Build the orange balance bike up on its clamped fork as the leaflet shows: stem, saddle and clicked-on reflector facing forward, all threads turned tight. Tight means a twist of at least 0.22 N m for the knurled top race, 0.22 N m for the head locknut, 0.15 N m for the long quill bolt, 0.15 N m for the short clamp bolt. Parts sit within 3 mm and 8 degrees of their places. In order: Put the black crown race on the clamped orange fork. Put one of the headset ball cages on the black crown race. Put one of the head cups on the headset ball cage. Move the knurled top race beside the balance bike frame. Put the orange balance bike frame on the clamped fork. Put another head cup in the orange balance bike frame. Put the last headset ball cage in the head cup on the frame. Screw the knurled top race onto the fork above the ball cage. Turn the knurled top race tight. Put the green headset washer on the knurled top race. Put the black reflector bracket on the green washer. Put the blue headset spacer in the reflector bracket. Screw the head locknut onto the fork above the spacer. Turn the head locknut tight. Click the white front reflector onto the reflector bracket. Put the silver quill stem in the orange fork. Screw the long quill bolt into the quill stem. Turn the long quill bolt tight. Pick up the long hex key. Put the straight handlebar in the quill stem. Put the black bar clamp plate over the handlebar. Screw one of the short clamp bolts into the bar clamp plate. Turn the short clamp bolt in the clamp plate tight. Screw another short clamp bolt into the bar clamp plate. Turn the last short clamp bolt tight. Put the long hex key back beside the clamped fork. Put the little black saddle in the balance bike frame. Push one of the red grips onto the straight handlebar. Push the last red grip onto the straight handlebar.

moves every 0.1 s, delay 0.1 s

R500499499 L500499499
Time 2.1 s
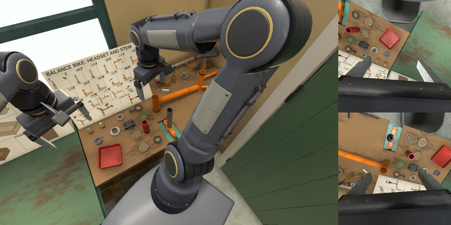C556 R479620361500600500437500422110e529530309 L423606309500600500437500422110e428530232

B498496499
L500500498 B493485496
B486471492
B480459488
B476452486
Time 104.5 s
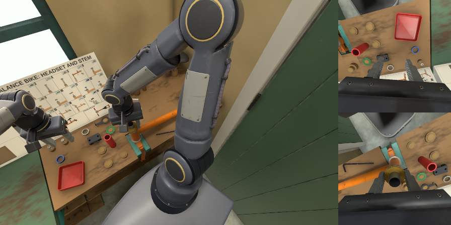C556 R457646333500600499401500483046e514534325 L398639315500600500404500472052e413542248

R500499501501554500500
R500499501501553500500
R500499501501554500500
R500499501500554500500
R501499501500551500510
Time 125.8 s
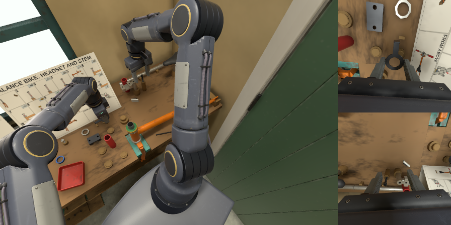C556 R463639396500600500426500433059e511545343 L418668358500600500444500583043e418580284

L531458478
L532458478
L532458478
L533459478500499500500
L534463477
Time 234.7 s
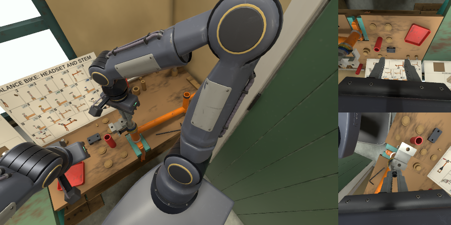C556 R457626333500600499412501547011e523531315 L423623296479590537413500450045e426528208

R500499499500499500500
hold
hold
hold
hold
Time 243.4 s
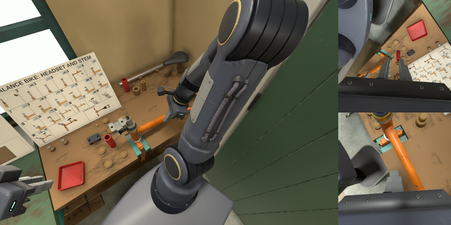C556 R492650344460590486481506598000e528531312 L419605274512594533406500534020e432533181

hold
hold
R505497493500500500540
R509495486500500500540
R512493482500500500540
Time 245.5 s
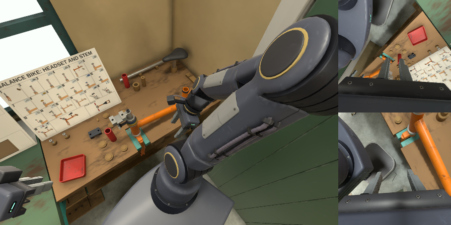C556 R501645330460591486481507598060e537531290 L419605273512594532406500534020e432533180

B460541499
B457544500
B454546500
B453548499
B454547499
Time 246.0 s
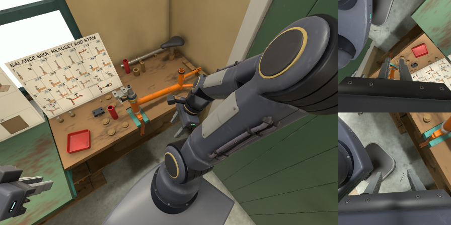C556 R501645331460591486481506598060e537531295 L419605274512594532406500534020e431533184

B456546500
B459542500
B464537500
B469532500
B476525500
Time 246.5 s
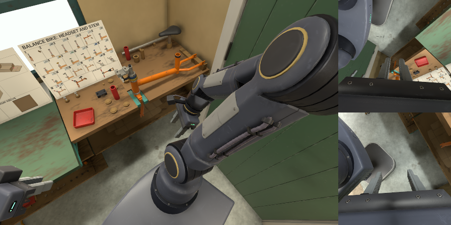C556 R501645331460591487481506598060e537531294 L419605274512594532406500534020e431533184

B483517499
B491509499
hold
hold
hold
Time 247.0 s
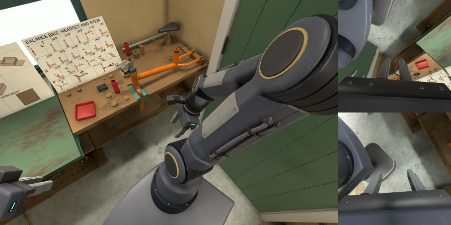C556 R501645331460591487481506598060e537531291 L419605274512594532406500534020e432533181

hold
hold
hold
R500503500e500503500 L500503500
R500506500e500507500 L500506500e500507500
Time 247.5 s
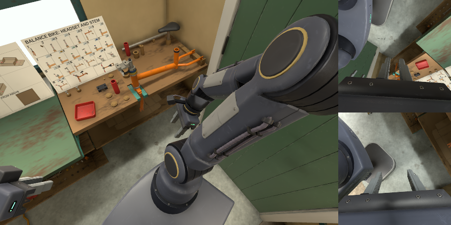C556 R501645331460591486481506598060e537531291 L419605274512594532406500534020e432533181

R500509499e500510499 L500510499e500510500
R500512499e500513499 L500512499e500513500
R500516500e500517500 L500516499e500517500
R500519500e501520499 L500518500e500520500
R500521500e500521501 L500521500e500521500
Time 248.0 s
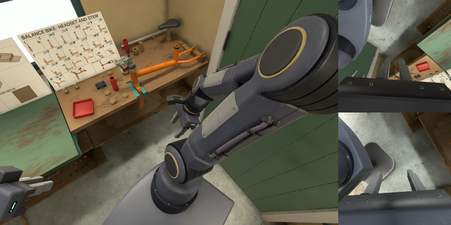C556 R501645331460591486481506598060e537530292 L419605273512594532406500534020e431532181

R500524499e498521504 L500524500e500521501
R500527500e497520508 L500527499e500520501
R501524500e499521504 L500524499e500521500
R500521500e500521500 L500521500e500521500
R500520499e500521498 L501520500e500521500
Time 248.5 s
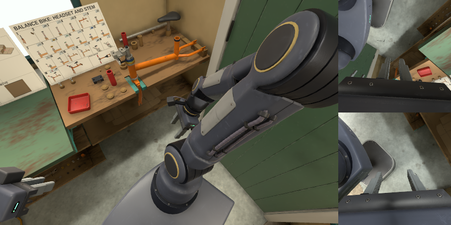C556 R501646331460591486481506598060e536529294 L419606273512594532406500534020e431532181

R500521499e500521499 L501521500e500521500
R500520500e500521499 L500520499e500521500
R500520500e500521501 L500521499e500521500
R500520500e501521499 L500520500e500521500
R500521500e500522500 L500521500e500522500
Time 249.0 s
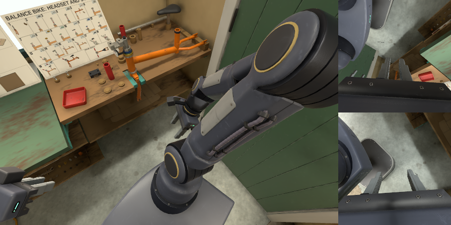C556 R501647331460591486481506598060e536529294 L419607274512594532406500534020e431531181

R500521500e500521500 L500521499e500521500
R500521499e500521500 L500521499e500521500
R500519499e500520499 L500519500e500520500
R500519500e500520499 L500519500e500520500
R500521500e500521501 L500522500e500521500
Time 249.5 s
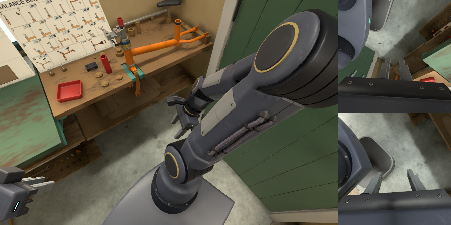C556 R501647331460591486481506598060e536530294 L419606274512594532406500534020e431533181

R500521500e500521501 L500521499e500521500
R500521499e500521500 L500520499e500521500
R501520500e500521499 L500519500e500521499
R501519500e501521498 L500519500e500521500
R500521500e500521500 L500521500e500521500
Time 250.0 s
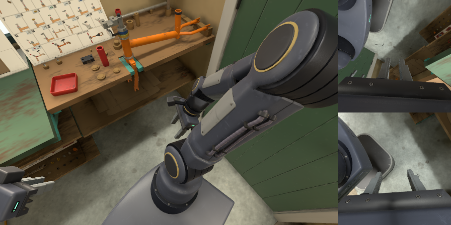C556 R501647331460591486481506598060e536529294 L419606274512594532406500534020e431531181

R500520499e500521500 L500521499e500521500
R500519499e500520499 L500520499e500520500
R500520500e500520501 L500521500e500520500
R500520500e500520501 L500520500e500520500
R500520500e500521499 L500519500e500521500
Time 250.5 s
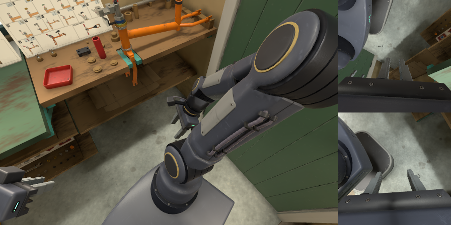C556 R501647331460591486481506598060e536529294 L419607274512594532406500534020e431531181

R500519500e500521498 L500519499e500521499
R500521500e500522499 L501521499e500522500
R500522500e500522501 L501522500e500522500
R500521499e500521500 L500521500e500521500
R500522499e500521501 L500522500e500521500
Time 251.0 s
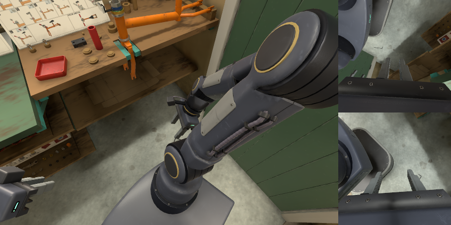C556 R501646331460591486481506598060e536529294 L419606274512594532406500534020e431532181

R500520500e501521499 L500520499e500521500
R500519500e501521499 L500520500e500521500
R500520500e500520500 L500520500e500521500
R500521500e500521500 L500521500e500521500
R500521500e500521499 L500521499e500522500
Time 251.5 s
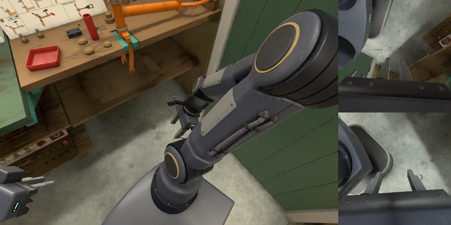C556 R501646331460591486481506598060e537529294 L419606274512594532406500534020e431532181

R500520500e500521498 L500520499e500522499
R500518500e501521496 L500518500e500521499
R500515500e503522493 L500515500e501521499
R501513499e503518494 L500513500e501517499
R501509499e501511498 L500509499e500511500
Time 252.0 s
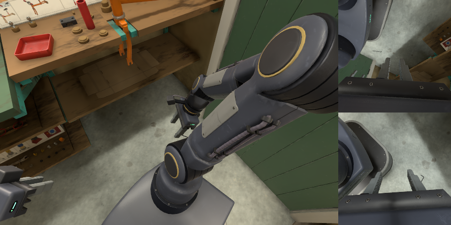C556 R501645331460591486481506598060e537531292 L419605274512594532406500534020e431533181

R500506500e499506501 L500506500e500506500
L500503500
hold
R500500499
hold
hold
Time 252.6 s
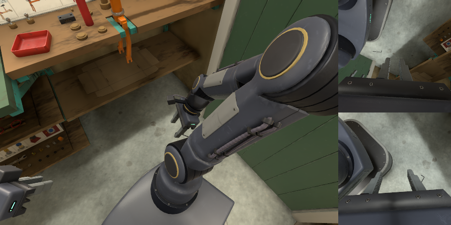C556 R501645331460591486481506598060e537531291 L419605274512594532406500534020e432533181

R503508509500502499464
R506517519500504498500
R509527528500507496500
R512534536501509495500
R515538541501510494500
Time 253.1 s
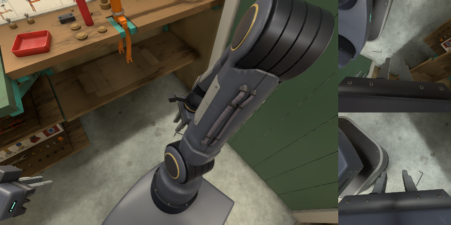C556 R504653340463592489489507599029e531530305 L419605274512594532406500534020e432533181

R516539542501510494500
R515541541501510494500
R514543539501510494500
R513545537502510494500
R511547533502509495500
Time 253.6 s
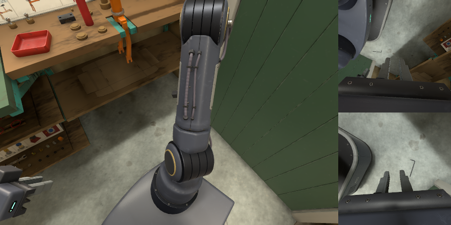C556 R512676362472596495508507599024e514543341 L419605273512594532406500534020e432533181

R510550529501508496500
R509553526501508496500
R507554522502508496500
R506555518502507496500
R505556515501506497500
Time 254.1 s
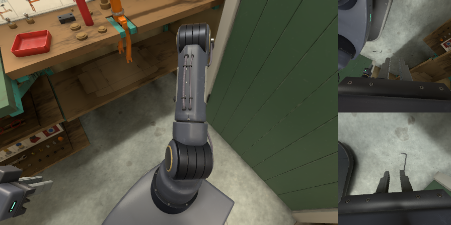C556 R517702375479598500521505598024e514568363 L419605273512594532406500534020e432533180

R504556512501505497500
R504557511501506497500
R504556511501506497500
R504556511501505497500
R503555511501505498500
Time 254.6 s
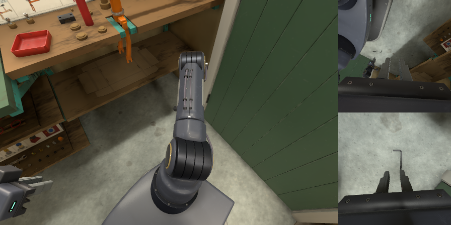C556 R520736381486599502532503595024e517598373 L419605273512594532406500534020e432533180

R503552511501505498500
R503545509501504498500
R502534507501503498500
R501522505
R500510504501501499500
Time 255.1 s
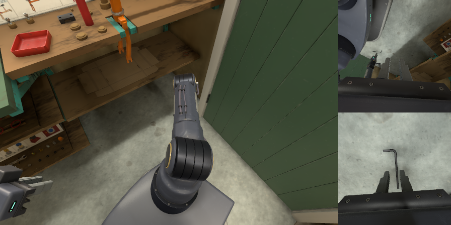C556 R521760385490599503539501592024e513625373 L419605273512594532406500534020e432533180

hold
hold
hold
hold
R501507500500500500494
R501516500500500499500
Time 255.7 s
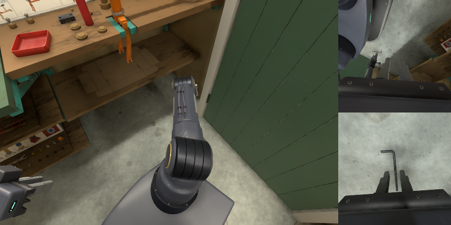C556 R521762387491599504540500592024e512628372 L419605273512594532406500534020e432533181

R501521499500501498500
R501520500500501498500
R502517500
R501513500500500499500
R501507500
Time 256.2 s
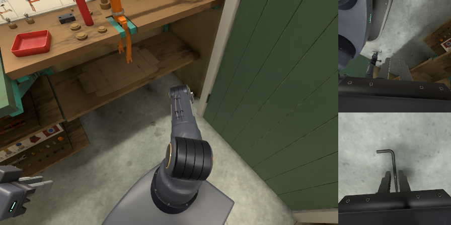C556 R522773386493600503540500591018e508639369 L419605273512594532406500534020e432533181

hold
hold
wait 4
R500499501
hold
hold
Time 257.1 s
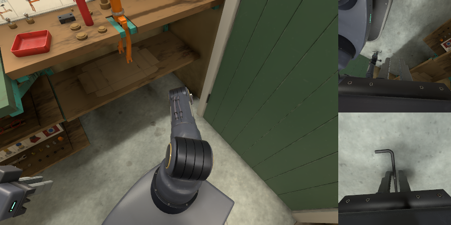C556 R522774387494600503540500591018e508641368 L419605273512594532406500534020e432533181

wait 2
R500500500
R500501500
R500502500
R500502500
R500502499
R500502499
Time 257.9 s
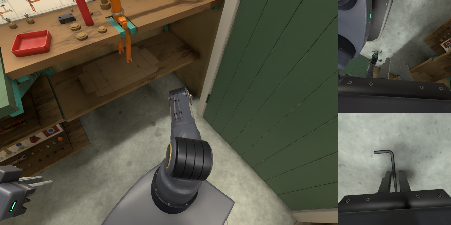C556 R522775387494600503540500591018e507642368 L419605273512594532406500534020e432533181

R500502500
R500499500
hold
hold
hold
hold
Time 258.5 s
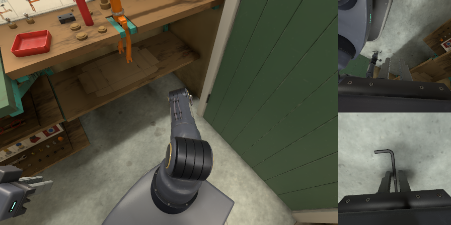C556 R522776386494600503540500591018e508643368 L419605273512594532406500534020e432533181

hold
hold
R499499501500500500482
hold
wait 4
R500490500
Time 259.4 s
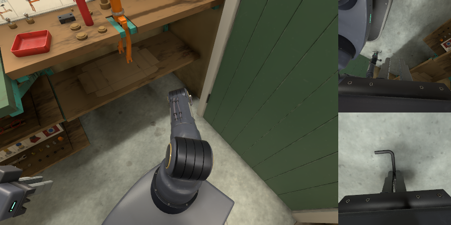C556 R522776387494600503540500591006e507643368 L419605273512594532406500534020e432533181

R500481500500499500500
R500476500500498500500
R499474499499497501500
R499464499499492501500
R500454499499488502500
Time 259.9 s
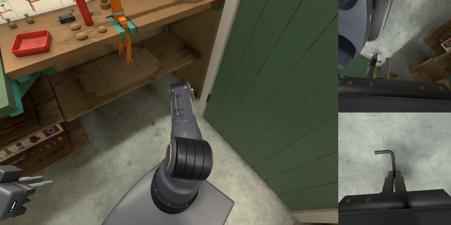C556 R522767387493600503538500592006e509633371 L419605273512594532406500534020e432533181

R500449499499486503500
R499446499498484503500
R499446498498484502500
R500447498498485502500
R499445498498484503500
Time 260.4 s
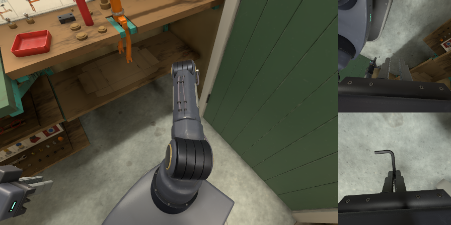C556 R522740386489599498513503599006e510606374 L419605273512594532406500534020e432533181

R498447497498484503500
R496447496498484502500e487455489
R494447494498484502500e486456486
R492446492498483503500e488456483
R491449490498483503500
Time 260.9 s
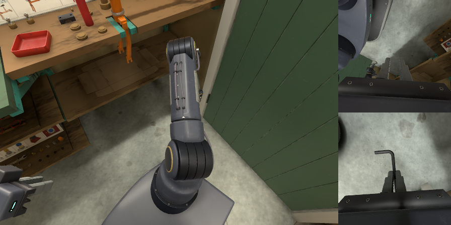C556 R520711384486599492482506598006e506581369 L419605273512594532406500534020e432533181

R488449489498483502500
R486449487498483502500
R485451485498483503500
R483452484498482503500
R481453482498482503500
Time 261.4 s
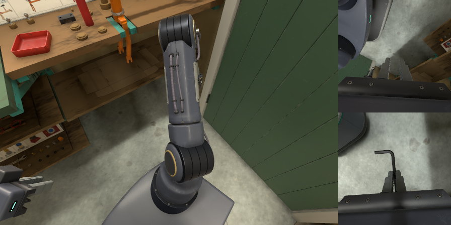C556 R513684378485598484452507587006e502558356 L419605273512594532406500534020e432533181

R480455480498483503500
R479455479498483502500
R477455479498483502500
R477455479498482503500
R477455479498482503500
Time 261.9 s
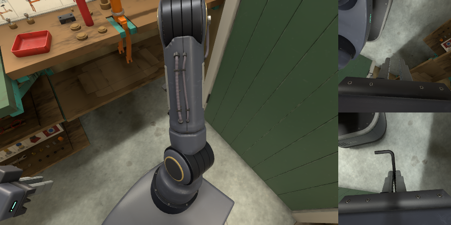C556 R502660368487596477426506567006e503540336 L419605274512594532406500534020e432533181

R478456478498483503500
R478456479498483503500
R478456479498483503500
R478457480498483502500
R478458480498484503500
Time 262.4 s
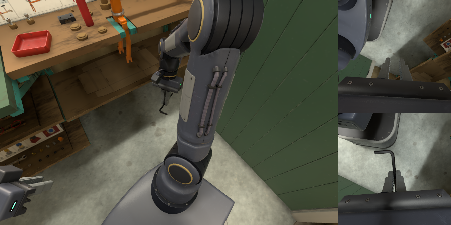C556 R490636357490595470408503540006e518531317 L419605274512594532406500534020e432533181

R480462482498485503500
R485470486499488502500
R490480490499492501500
R495490495
hold
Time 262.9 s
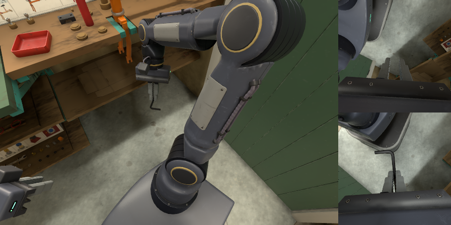C556 R481619349495594467401500517006e528531312 L419605274512594532406500534020e432533181

hold
hold
hold
hold
R500500499
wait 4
R501497500 L500497499
R501493500e500494500 L500493499e500494500
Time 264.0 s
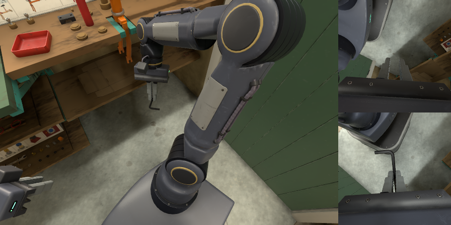C556 R480618348495594466401500516006e528531312 L419605274512594532406500534020e432533181

R500489499e499489500 L501489500e500489500
R500486499e499485501 L500487500e500485501
R501484500e500484501 L500485499e500484500
R500481500e500481500 L500481499e500481500
R500478499e500479500 L501478500e500480500
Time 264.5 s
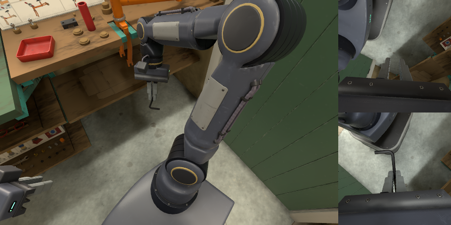C556 R480617348495594466401500516006e528530312 L419605274512594532406500534020e432532181

R500475499e502479499 L500475500e500479500
R500473500e503479499 L500473499e500479499
R500475500e501479500 L500475499e500479499
R501478499e500479500 L501478500e500479500
R501479499e500479500 L500479500e500479500
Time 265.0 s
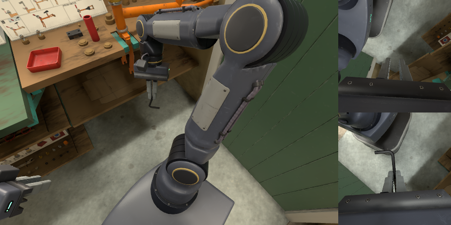C556 R480616348495594466401500515006e529531312 L419603273512594532406500534020e432533180

R500479500e500480500 L500480499e500479500
R499478500e500479500 L500479499e500479500
R500478499e500479500 L501478499e500479500
R501479499e499479500 L501479500e500479500
R501479499e500479500 L500479500e500479500
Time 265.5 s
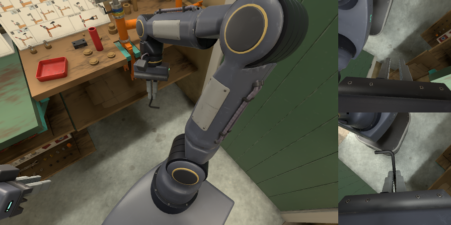C556 R480616348495594466401500516006e529531312 L419603273512594532406500534020e432533180

R500479500e499479500 L500479499e500479500
R500480500e499479500 L500480499e500479500
R500479500e500480500 L500479499e500479500
R500478499e501479500 L500478500e500479500
R500479499e500480500 L501479500e500480500
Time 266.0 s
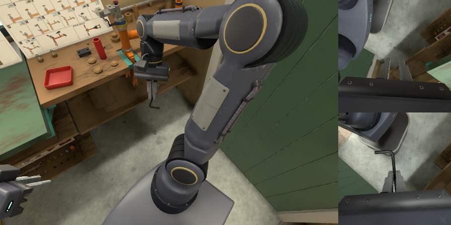C556 R480616348495594466401500516006e529531312 L419603273512594532406500534020e432533180

R501480499e500480500 L501480499e500480500
R501480499e500479500 L500480499e500479500
R500478499e500479500 L500479499e500479500
R500477500e500479500 L500478499e500479500
R500479500e499480500 L501480499e500480500
